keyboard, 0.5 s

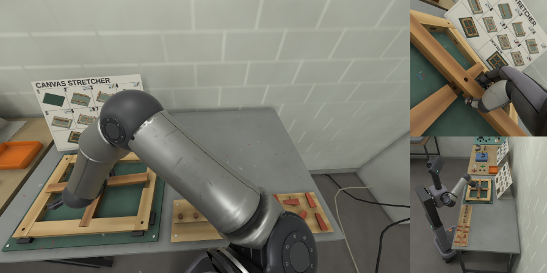R -357 542 268, -13 99 11, -23 -13 96, 25, tips 13 19 104, 16 57 105, 4 56 105, -10 54 102. Base. Head -43 48. Camera 587, 0 74 67, 100 0 0

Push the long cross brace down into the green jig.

> a1 f4 s1 k1 j1 x15
